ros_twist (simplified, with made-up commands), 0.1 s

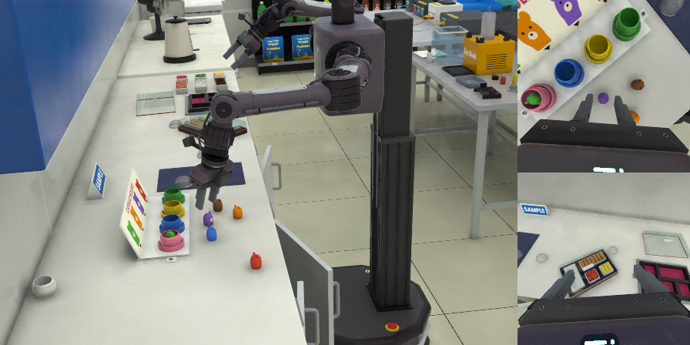R 404 -369 1109, 75 8 -66, 21 -97 11, 110. L 511 464 931, 23 -23 -95, -69 -72 0, 39. Base. Camera 450 2042 1664, -5 -92 -39, -100 8 -6

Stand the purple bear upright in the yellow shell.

right_twist: {linear: {x: 0.000, y: 0.000, z: 0.000}, angular: {x: 0.00, y: 0.00, z: 0.00}}
right_gripper: {position: 0.110}
left_twist: {linear: {x: 0.001, y: -0.005, z: -0.080}, angular: {x: 0.00, y: 0.01, z: 0.07}}
left_gripper: {position: 0.039}
cmd_vel: {linear: {x: 0.000, y: 0.000}, angular: {z: 0.00}}
